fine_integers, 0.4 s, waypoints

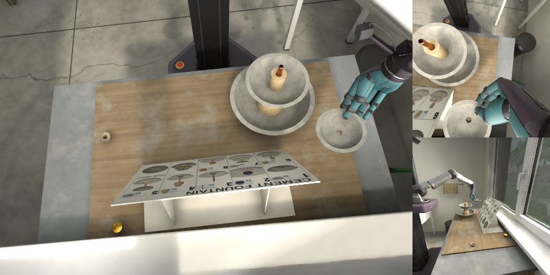R 586 331 208, 60 -42 -68, -66 23 -72, 1, tips 15 39 124, 22 56 126, 3 55 125, -12 48 121, -28 52 110. Base. Camera 876 31 871, -34 -5 -94, 2 100 -6
58569,33109,20754,-14360,22112,-10629,115,1509,3915,12385,2204,5609,12558,332,5451,12490,-1181,4787,12066,-2789,5172,10963,0,0,0

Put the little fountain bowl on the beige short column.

52384,32715,27739,-10980,24917,-11598,0,2111,7111,10687,1960,3586,11658,484,4556,12014,-1173,4621,12003,-2780,5169,10964,-13,-3,0
